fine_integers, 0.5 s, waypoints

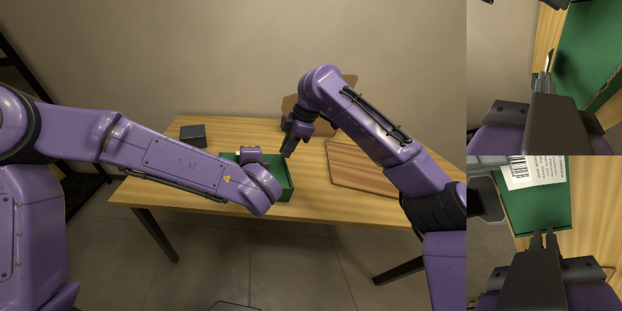R 552 -94 145, -2 17 -98, 100 10 0, 12. L 502 27 157, 92 12 -38, -38 -5 -92, 0. Base. Head 9 40. Camera 134 12 461, 76 12 -64, 15 -99 0
55163,-9376,14530,-20219,-22253,-1777,1171,50210,2700,15707,-15674,13742,-9182,13,0,0,0,1550,6957

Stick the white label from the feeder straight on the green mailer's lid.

55190,-9317,14532,-20225,-22253,-1778,1171,48977,300,15187,-15493,13947,-9362,0,2,0,0,1547,6958
